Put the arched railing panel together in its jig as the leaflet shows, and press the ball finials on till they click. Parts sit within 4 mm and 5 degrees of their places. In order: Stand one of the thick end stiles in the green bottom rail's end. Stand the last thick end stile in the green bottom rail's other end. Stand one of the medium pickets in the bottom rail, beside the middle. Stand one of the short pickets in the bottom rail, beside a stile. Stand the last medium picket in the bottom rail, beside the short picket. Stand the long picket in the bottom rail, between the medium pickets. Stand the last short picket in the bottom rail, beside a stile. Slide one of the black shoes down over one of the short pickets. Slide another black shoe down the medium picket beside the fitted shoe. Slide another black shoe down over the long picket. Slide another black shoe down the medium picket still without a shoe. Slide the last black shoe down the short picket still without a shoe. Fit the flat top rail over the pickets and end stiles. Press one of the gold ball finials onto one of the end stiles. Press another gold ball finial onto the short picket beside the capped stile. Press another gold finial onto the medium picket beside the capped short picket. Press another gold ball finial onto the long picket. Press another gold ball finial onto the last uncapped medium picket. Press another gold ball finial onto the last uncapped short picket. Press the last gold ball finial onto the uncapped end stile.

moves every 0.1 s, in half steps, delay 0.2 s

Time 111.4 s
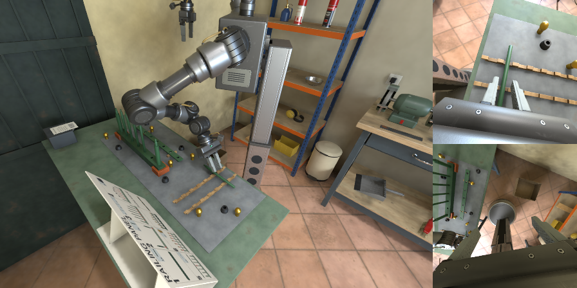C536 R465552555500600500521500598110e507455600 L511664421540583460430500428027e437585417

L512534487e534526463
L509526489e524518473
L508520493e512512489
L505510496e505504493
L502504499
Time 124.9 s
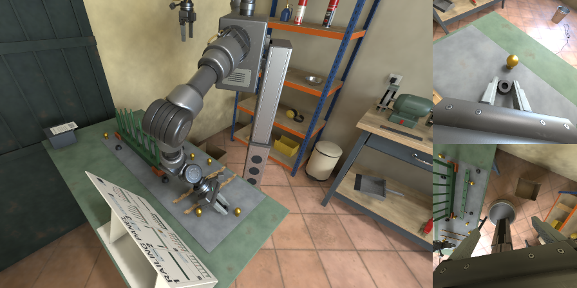C536 R465552555500600500521500598110e507455600 L521672375567572483476500403030e474567362

L461426540500490503500
L445426562500484506500
L438432575498482507500
L432436583498478507500
L432440586498478507500
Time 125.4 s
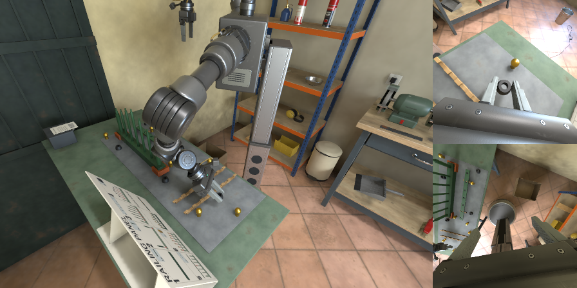C536 R465552555500600500521500598110e507455600 L514658382566574487481499402030e477557358

L430442588500476506500
L432444589500476506500
L430444590500474506500e458480518
L432444592500474506500e452478524
L430446593501476504500e447472528
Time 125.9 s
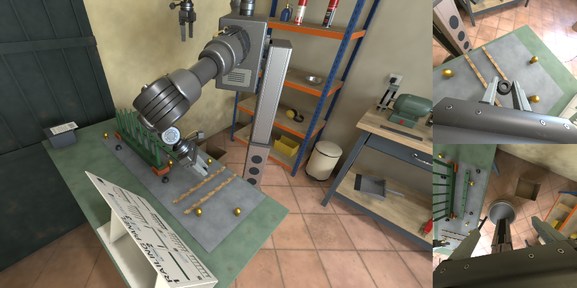C536 R465552555500600500521500598110e507455600 L497644402562578498500497400030e472553359

L430446593501476504500e447468531
L429446592501474504500e448470532
L429446589503474503500e453474531
L427448590503474503500
L426450589503474503500
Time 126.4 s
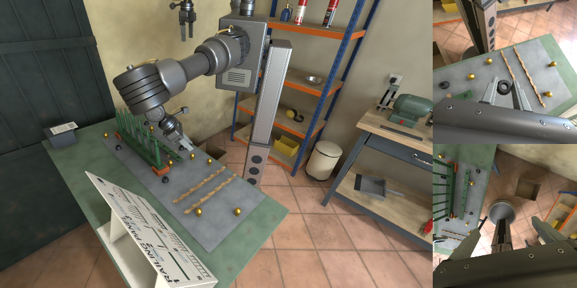C536 R465552555500600500521500598110e507455600 L480630424557581511521498402030e459546366

L423452588504472502500
L419454587503472500500
L416456587503472500500
L414458584503474500500
L412462582504472499500e462482544
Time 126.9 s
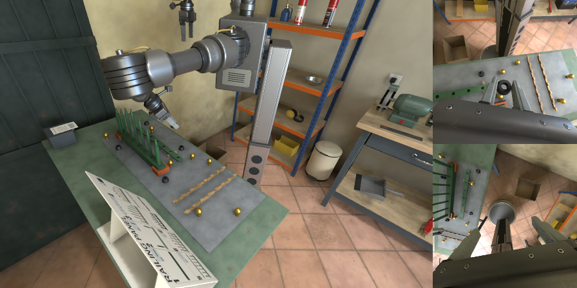C536 R465552555500600500521500598110e507455600 L461618446552582525543500410030e448542375

L407466579506472498500
L403472574506472498500
L398478568506472498500
L392486562505472496500
L389494555505472496500
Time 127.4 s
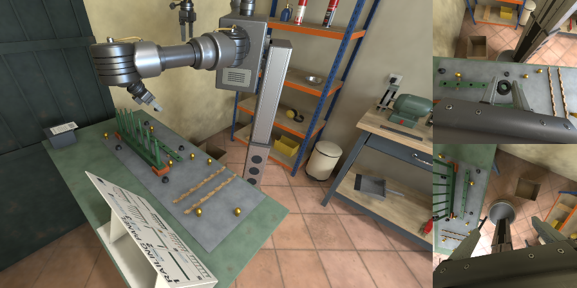C536 R465552555500600500521500598110e507455600 L441610464547580537561502420030e438538386

L385506545506474495500
L381516537506474495500
L379522532506476495500e465508573
L382526529506476495500e465506578
L395528526506478495500
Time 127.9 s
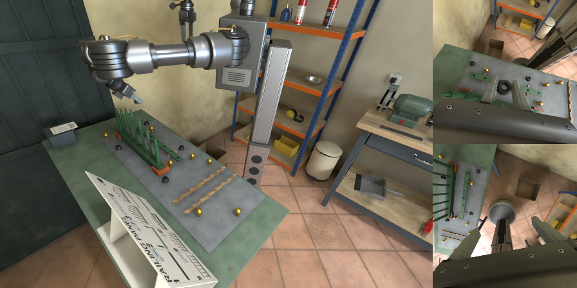C536 R465552555500600500521500598110e507455600 L412608478540576552578502438030e430540400

L415532521505482496500
L447536512502488499500
L477536504
L496526498
L500510497500500500500
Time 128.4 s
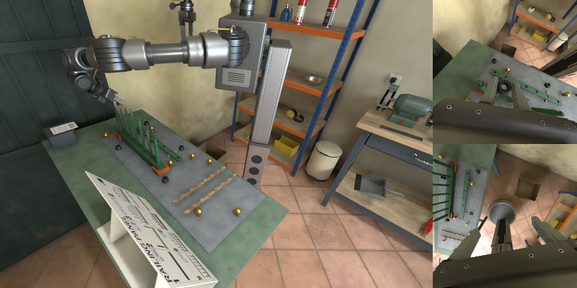C536 R465552555500600500521500598110e507455600 L389615484534572561587500451030e423543419

hold
hold
hold
L501502502
L501508502
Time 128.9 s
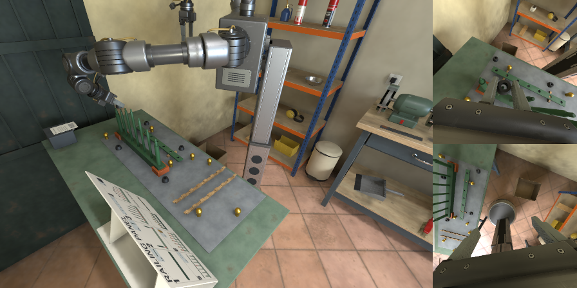C536 R465552555500600500521500598110e507455600 L388618484534572561588500452030e423545420

L502512499
L502512499
L500512500
L500512500
L500512500
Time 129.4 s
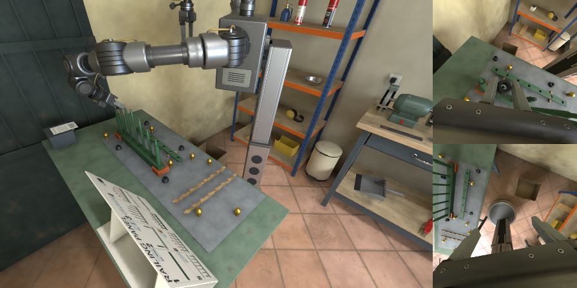C536 R465552555500600500521500598110e507455600 L388620484534572561587500452030e423546421

L500512500
L500512500
L502512499
L501512502
L501512502
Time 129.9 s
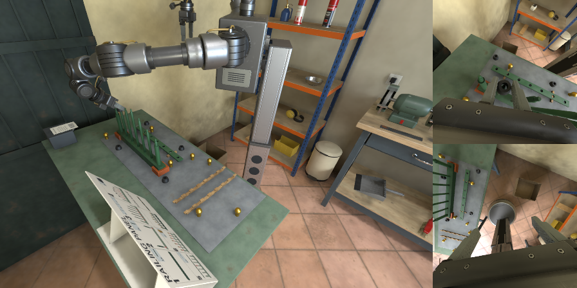C536 R465552555500600500521500598110e507455600 L388624484534572561587500452030e423548422

L500512500
L500512500
L500508500
hold
hold
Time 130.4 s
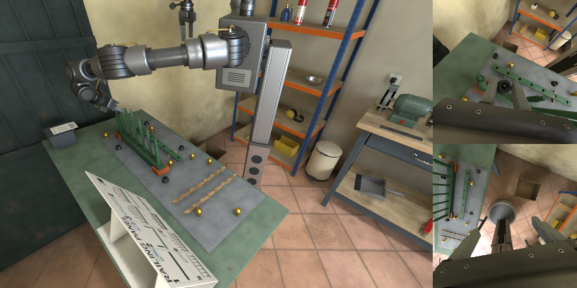C536 R465552555500600500521500598110e507455600 L388627484534572561587500452030e423550423

L500516500
L500534500
L502560499
L500576500
L501588502
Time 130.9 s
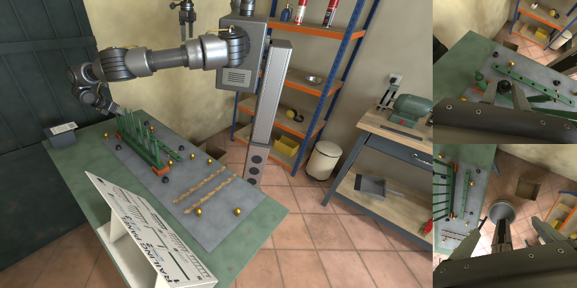C536 R465552555500600500521500598110e507455600 L388631484534572561587500451030e423552424

L500588500
L500584500
L500576500
L500562500
L500552500
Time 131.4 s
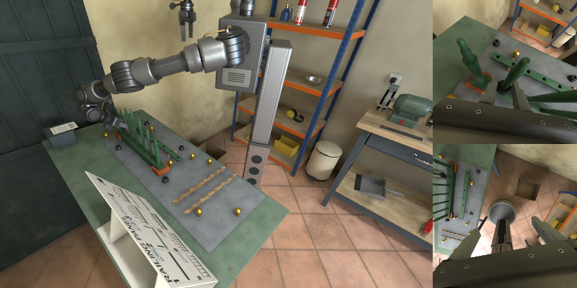C536 R465552555500600500521500598110e507455600 L388652484534572561587500451030e424565436

L499538498
L500528500500500500515
L499514498
hold
hold
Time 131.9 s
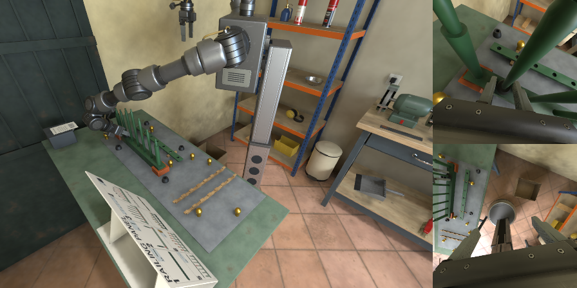C536 R465552555500600500521500598110e507455600 L388662484534572561587500451042e428576445

hold
L500500500
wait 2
L494484487
L486466475
L478436463498496501500
L479414460496494501500
L481390469493490501500
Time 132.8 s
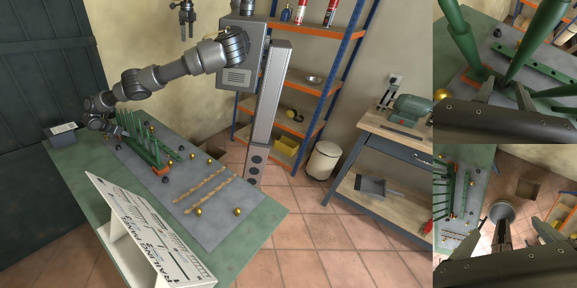C536 R465552555500600500521500598110e507455600 L387661482534572561587500451045e427575443

L490382482490488501500
L499374498487486501500
L505376512487486501503
L511390540487484501500
L522412568489484502500
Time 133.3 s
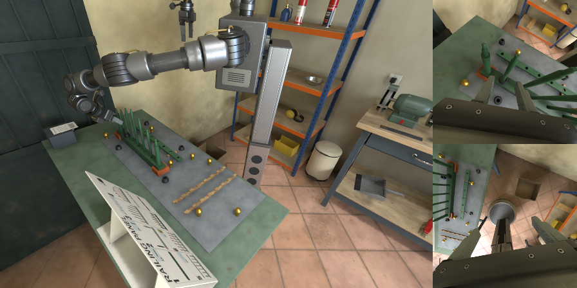C536 R465552555500600500521500598110e507455600 L383635476527576559592498460045e423554424

L531442596489484502500
L534470609491486502500
L536500614493488501500
L536520614493488501500e489522557
L534544606493486501500e492530563
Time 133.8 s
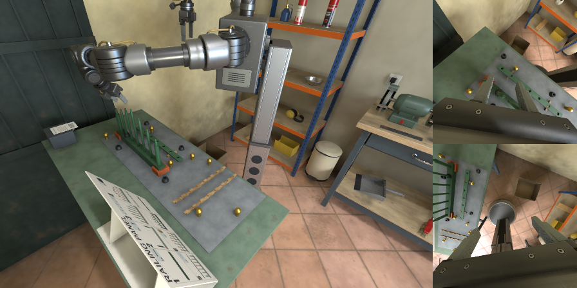C536 R465552555500600500521500598110e507455600 L388616493518582554596497473048e424547417

L530564598493482504500
L526586581491480505500
L520600568491480505500
L515610553491480505500
L512612548493480504500
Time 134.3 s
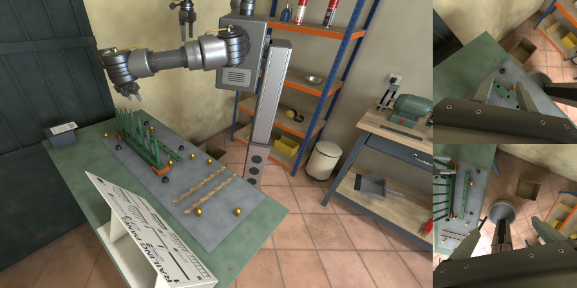C536 R465552555500600500521500598110e507455600 L396628518510586550599497486048e422556433

L511604540493484504500
L509592532495486504500
L504570520497492503500
L501550510
L498526504
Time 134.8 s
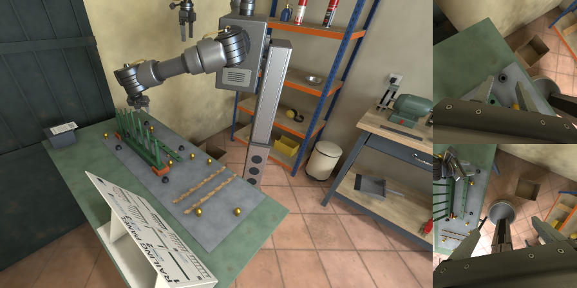C536 R465552555500600500521500598110e507455600 L399653529501589545600499500048e426571446

L500512500
hold
hold
L501512502
L501524502
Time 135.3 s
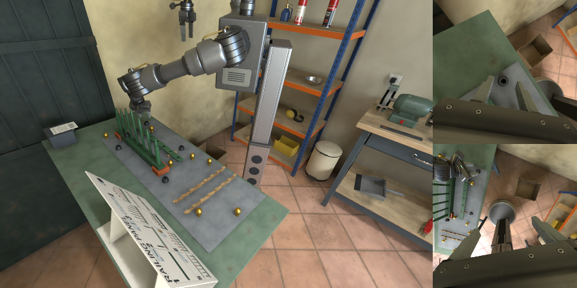C536 R465552555500600500521500598110e507455600 L399660531500590545600500502048e428575450

L501538504
L500542506
L501542507
L500536506
L500528506
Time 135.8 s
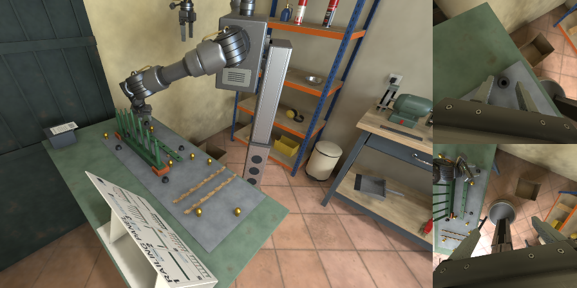C536 R465552555500600500521500598110e507455600 L399668532500590545600499502048e430579453

L500522503
hold
hold
hold
L500500500500500500460
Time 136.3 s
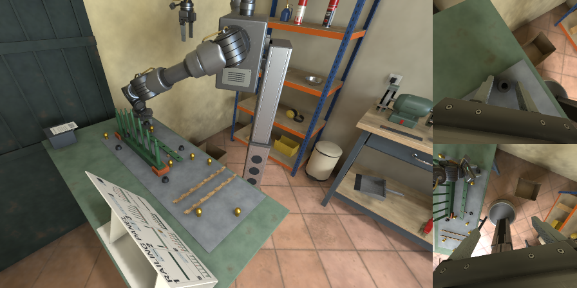C536 R465552555500600500521500598110e507455600 L399673533500590545600500501048e432582457

L500500500500500500460
L500500500500500500460
L502500499498500501467
hold
hold
hold
